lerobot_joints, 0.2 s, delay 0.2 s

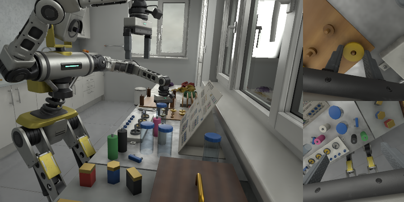R joints 136 -2 -127 48 -33 100 -141, 491 -29 400, 0 0 -100, 0 -100 0, 110. L joints 10 83 -23 98 82 -78 -29, 355 486 28, 0 0 -100, -64 -77 0, 42. Torso joints 325. Base. Camera 895 -660 420, -46 85 -24, 87 49 3
{"right_j1.pos": 136.1, "right_j2.pos": -1.9, "right_j3.pos": -126.5, "right_j4.pos": 47.6, "right_j5.pos": -33.3, "right_j6.pos": 99.5, "right_j7.pos": -141.3, "right_grip.pos": 100, "left_j1.pos": 10.2, "left_j2.pos": 83.4, "left_j3.pos": -23.5, "left_j4.pos": 97.6, "left_j5.pos": 81.7, "left_j6.pos": -78.1, "left_j7.pos": -29.4, "left_grip.pos": 38, "t1.pos": 324.9, "forward.pos": 0.0, "left.pos": 0.0, "turn_left.pos": 0.0}

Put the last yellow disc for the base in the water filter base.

{"right_j1.pos": 136.1, "right_j2.pos": -2.0, "right_j3.pos": -126.5, "right_j4.pos": 47.6, "right_j5.pos": -33.3, "right_j6.pos": 99.6, "right_j7.pos": -141.4, "right_grip.pos": 100, "left_j1.pos": 10.6, "left_j2.pos": 94.1, "left_j3.pos": -21.9, "left_j4.pos": 110.9, "left_j5.pos": 89.7, "left_j6.pos": -78.1, "left_j7.pos": -21.0, "left_grip.pos": 29, "t1.pos": 324.8, "forward.pos": -0.1, "left.pos": 0.0, "turn_left.pos": 0.0}
